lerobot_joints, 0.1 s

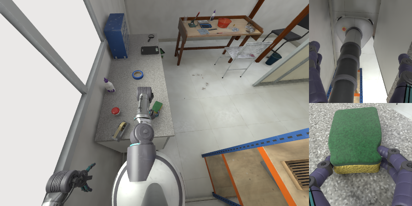R joints 112 94 -21 125 -155 -98 -76, -60 -445 22, -45 -78 -44, -87 50 0, 47, tips 0 -34 96, 8 23 97, -8 25 97. L joints 108 2 77 97 107 76 1, 272 -48 175, 0 0 -100, 0 -100 0, 83, tips 0 50 96, 8 -49 97, -8 -49 97. Torso joints 411. Camera -25 -68 765, -4 -52 -85, -100 8 0
{"right_j1.pos": 112.3, "right_j2.pos": 93.8, "right_j3.pos": -21.0, "right_j4.pos": 125.4, "right_j5.pos": -155.4, "right_j6.pos": -97.9, "right_j7.pos": -75.5, "right_grip.pos": 56, "right_thumb_x.pos": 0.0, "right_thumb_y.pos": -33.9, "right_thumb_z.pos": 95.8, "right_index_x.pos": 7.6, "right_index_y.pos": 23.3, "right_index_z.pos": 97.2, "right_middle_x.pos": -7.6, "right_middle_y.pos": 24.8, "right_middle_z.pos": 97.3, "left_j1.pos": 108.5, "left_j2.pos": 2.2, "left_j3.pos": 76.9, "left_j4.pos": 97.3, "left_j5.pos": 107.3, "left_j6.pos": 76.0, "left_j7.pos": 0.8, "left_grip.pos": 100, "left_thumb_x.pos": 0.0, "left_thumb_y.pos": 50.0, "left_thumb_z.pos": 96.0, "left_index_x.pos": 7.6, "left_index_y.pos": -49.3, "left_index_z.pos": 96.7, "left_middle_x.pos": -7.6, "left_middle_y.pos": -49.3, "left_middle_z.pos": 96.7, "t1.pos": 410.7}

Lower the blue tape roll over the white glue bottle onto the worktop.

{"right_j1.pos": 112.3, "right_j2.pos": 93.8, "right_j3.pos": -21.0, "right_j4.pos": 125.3, "right_j5.pos": -155.4, "right_j6.pos": -97.9, "right_j7.pos": -75.6, "right_grip.pos": 38, "right_thumb_x.pos": 0.0, "right_thumb_y.pos": -30.9, "right_thumb_z.pos": 95.9, "right_index_x.pos": 7.6, "right_index_y.pos": 18.6, "right_index_z.pos": 96.3, "right_middle_x.pos": -7.6, "right_middle_y.pos": 19.7, "right_middle_z.pos": 96.7, "left_j1.pos": 108.5, "left_j2.pos": 2.2, "left_j3.pos": 76.9, "left_j4.pos": 97.3, "left_j5.pos": 107.3, "left_j6.pos": 76.0, "left_j7.pos": 0.8, "left_grip.pos": 100, "left_thumb_x.pos": 0.0, "left_thumb_y.pos": 50.0, "left_thumb_z.pos": 96.0, "left_index_x.pos": 7.6, "left_index_y.pos": -49.3, "left_index_z.pos": 96.7, "left_middle_x.pos": -7.6, "left_middle_y.pos": -49.3, "left_middle_z.pos": 96.7, "t1.pos": 410.7}
